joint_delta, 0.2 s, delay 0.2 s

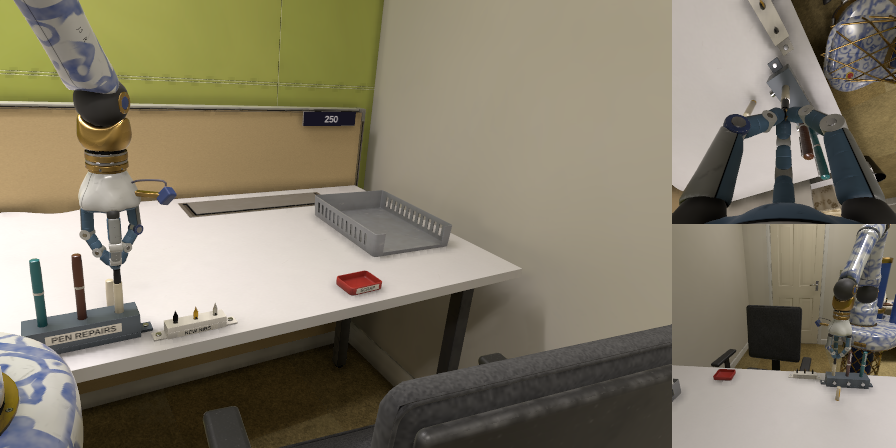R joints -10 26 -12 117 9 37 -156, 472 0 142, 2 0 -100, -85 53 -2, 2, tips 0 -8 146, 9 6 146, -7 3 145. Torso joints 531. Base. Camera -268 -325 495, 94 -4 -34, -1 -100 9

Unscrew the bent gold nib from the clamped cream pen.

R546494554502455497442503t500498500i501500500m498501500 B500500500
